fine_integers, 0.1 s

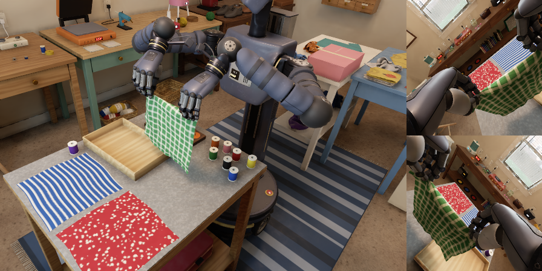R 582 -32 1057, 13 5 -99, 91 39 14, 0, tips 17 47 120, 22 59 125, 4 55 123, -12 54 122, -27 56 109. L 573 143 1058, 15 -1 -99, -99 5 -15, 0, tips 17 -45 121, 21 -59 125, 4 -57 124, -12 -53 122, -28 -55 109. Base. Camera 1101 669 1525, -61 -53 -59, -69 72 7
58250,-3154,105663,16871,25502,1755,0,1700,4723,12016,2186,5906,12452,430,5468,12325,-1217,5388,12173,-2734,5599,10919,57258,14267,105774,-20912,21988,-1706,0,1696,-4472,12088,2066,-5864,12530,434,-5653,12445,-1212,-5286,12175,-2804,-5504,10937,0,0,0

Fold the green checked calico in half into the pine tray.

56906,-204,105563,16979,25426,1747,0,1757,5603,11599,2077,4891,12086,442,5349,12274,-1218,5382,12174,-2740,5592,10920,56133,17197,105674,-20885,22020,-1687,0,1720,-5677,11575,2006,-4572,12034,455,-5206,12246,-1213,-5347,12175,-2796,-5500,10938,-2,0,-2
